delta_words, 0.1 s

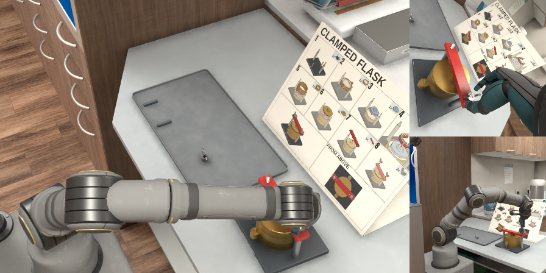R 187 909 644, 0 100 0, 56 0 83, 17, tips 13 18 104, 13 59 105, 5 36 62. Base. Camera 1038, 0 72 70, 100 0 0

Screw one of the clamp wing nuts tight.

R down 8 tipaway 0 close 17t499500500i500501500m500501500
